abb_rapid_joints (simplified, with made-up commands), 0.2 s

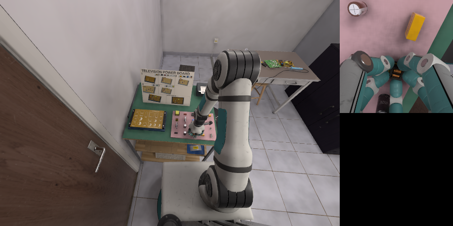R joints 0 40 128 0 11 -139, 437 -2 32, 0 0 -100, -74 67 0, 20, tips 0 -18 147, 15 -5 147, 10 13 148, -12 16 147, -17 -6 148. Torso joints 761. Base. Camera 15 186 897, 58 -1 -82, -2 -100 0
MoveAbsJ [0.5,40.1,128.4,0.5,11.5,-139.0], v10, fine, tool0;
g_MoveTo 20.5;
Set_thumb [0.0,-18.4,147.0];
Set_index [15.5,-5.1,146.9];
Set_middle [9.8,13.1,148.0];
Set_ring [-12.0,15.9,147.3];
Set_little [-16.9,-5.6,147.6];
Set_torso [760.7];
Set_base [0.0,0.0,0.0];

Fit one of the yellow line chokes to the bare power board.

MoveAbsJ [0.5,40.1,128.4,0.4,11.4,-139.0], v10, fine, tool0;
g_MoveTo 17.5;
Set_thumb [0.0,-17.9,146.3];
Set_index [14.5,-5.1,145.9];
Set_middle [7.8,11.1,146.0];
Set_ring [-10.0,14.9,146.3];
Set_little [-13.9,-4.7,145.6];
Set_base [-0.2,-0.1,0.0];
